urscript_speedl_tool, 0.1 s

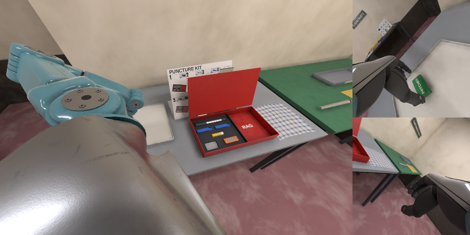R 539 407 -28, 27 94 21, 73 -34 59, 37, tips 15 21 124, 21 73 125, 4 73 125. L -281 524 398, 0 100 0, 99 0 11, 50, tips 15 -2 124, 15 -91 126, 6 -44 74. Base. Head 57 49. Camera 581, 0 75 66, 100 0 0

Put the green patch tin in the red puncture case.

speedl(in_tool([0.000, 0.000, 0.000, 0.00, 0.00, 0.00]), a=5) # right
rq_move(156) # right
set_thumb([0.000, 0.000, 0.000]) # right
set_index([0.000, 0.000, 0.000]) # right
set_middle([0.000, 0.000, 0.000]) # right
speedl(in_tool([-0.003, 0.009, 0.068, 0.00, 0.00, 0.00]), a=5) # left
rq_move(122) # left
set_thumb([0.000, 0.000, 0.000]) # left
set_index([0.000, 0.000, 0.000]) # left
set_middle([0.000, 0.000, 0.000]) # left
set_base([0.000, 0.000, 0.00])
set_head([0.00, 0.00])
